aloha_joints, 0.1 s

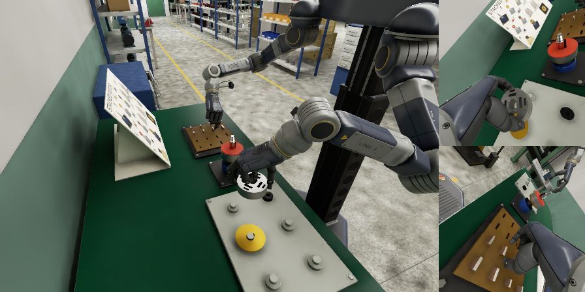R joints 74 56 -90 87 92 -70 -89, 454 -255 44, 24 0 -97, -1 100 0, 20, tips 15 22 124, 15 71 126, 6 44 74, -10 40 66, -21 39 60. L joints 61 54 -67 96 63 -77 -14, 517 241 148, -1 0 -100, -82 57 0, 72, tips 15 -3 125, 24 -90 126, 6 -90 125, -10 -43 56, -22 -42 50. Torso joints 605. Base. Camera 745 612 564, -28 -77 -58, -94 35 -1
[1.062, 0.949, -1.164, 1.677, 1.100, -1.338, -0.244, 0.75, 0.015, -0.003, 0.125, 0.024, -0.090, 0.126, 0.006, -0.090, 0.125, -0.010, -0.043, 0.056, -0.022, -0.042, 0.050, 1.296, 0.983, -1.570, 1.526, 1.598, -1.218, -1.547, 0.21, 0.015, 0.022, 0.124, 0.015, 0.071, 0.126, 0.006, 0.044, 0.074, -0.010, 0.040, 0.066, -0.021, 0.039, 0.060, 0.605, 0.000, 0.000, 0.000]

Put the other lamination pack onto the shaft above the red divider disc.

[0.968, 0.957, -1.175, 1.783, 1.000, -1.371, -0.013, 0.60, 0.018, -0.049, 0.116, 0.022, -0.067, 0.124, 0.006, -0.066, 0.120, -0.010, -0.044, 0.055, -0.022, -0.042, 0.050, 1.297, 0.981, -1.572, 1.525, 1.596, -1.216, -1.551, 0.21, 0.015, 0.022, 0.124, 0.015, 0.071, 0.126, 0.006, 0.043, 0.074, -0.010, 0.040, 0.066, -0.021, 0.039, 0.060, 0.606, 0.000, 0.000, 0.000]
